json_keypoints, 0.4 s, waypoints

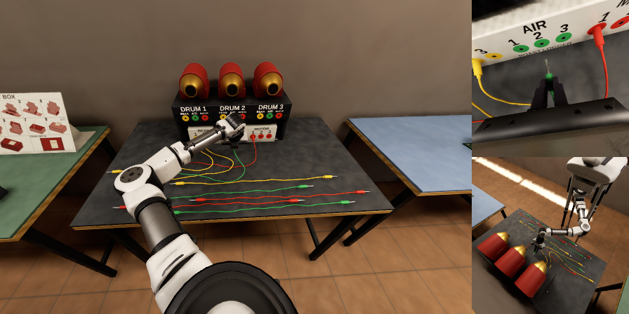R 887 -36 852, 48 -1 -88, -1 -100 0, 13. Base. Head -4 44. Camera 252 -5 1386, 72 -5 -69, -6 -100 0
{"arm": {"points": [829.5, -35.3, 956.9, 887.6, -20.1, 851.8, 887.1, -52.7, 851.9]}, "base": [0.0, 0.0, 0.000], "head": [-0.063, 0.765]}

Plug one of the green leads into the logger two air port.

{"arm": {"points": [845.2, -36.5, 956.8, 903.4, -27.3, 851.8, 903.2, -47.5, 851.9]}, "base": [0.2, 0.0, 0.000]}
